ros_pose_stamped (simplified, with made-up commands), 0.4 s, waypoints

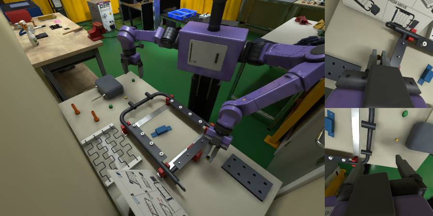R 341 -349 252, 0 0 -100, 0 -100 0, 94. L 596 179 143, 57 -10 -82, -17 -99 0, 15. Base. Camera 933 148 750, -61 -32 -73, -45 89 -2
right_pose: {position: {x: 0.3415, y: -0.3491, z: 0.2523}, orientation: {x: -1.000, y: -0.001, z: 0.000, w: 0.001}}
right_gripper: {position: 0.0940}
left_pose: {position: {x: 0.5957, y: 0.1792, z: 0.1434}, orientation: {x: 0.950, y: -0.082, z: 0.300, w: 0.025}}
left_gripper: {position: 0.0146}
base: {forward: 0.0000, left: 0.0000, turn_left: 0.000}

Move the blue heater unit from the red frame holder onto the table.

right_pose: {position: {x: 0.3412, y: -0.3481, z: 0.2528}, orientation: {x: -1.000, y: 0.000, z: 0.000, w: 0.000}}
left_pose: {position: {x: 0.5953, y: 0.1805, z: 0.1435}, orientation: {x: 0.950, y: -0.082, z: 0.301, w: 0.025}}
left_gripper: {position: 0.0000}
base: {forward: 0.0200, left: 0.0020, turn_left: 0.213}
